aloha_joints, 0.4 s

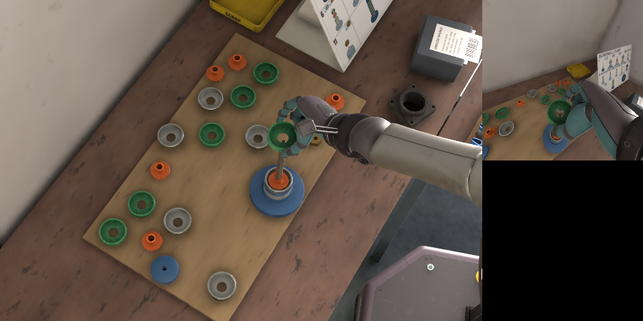R joints -43 32 -58 121 23 1 58, 545 -102 289, 47 16 -87, 32 -95 0, 37, tips 15 10 124, 15 78 125, 7 45 63, -10 43 56, -22 42 51. Torso joints 786. Camera 515 514 1500, 7 -41 -91, -98 -20 1
[-0.749, 0.552, -1.008, 2.110, 0.403, 0.022, 1.009, 0.38, 0.015, 0.010, 0.124, 0.015, 0.078, 0.125, 0.007, 0.045, 0.063, -0.010, 0.043, 0.056, -0.022, 0.042, 0.051, 0.786]

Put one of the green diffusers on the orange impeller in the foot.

[-0.711, 0.562, -0.959, 2.125, 0.406, -0.017, 1.010, 0.22, 0.015, 0.023, 0.123, 0.016, 0.066, 0.123, 0.007, 0.044, 0.063, -0.010, 0.043, 0.056, -0.021, 0.041, 0.052, 0.786]
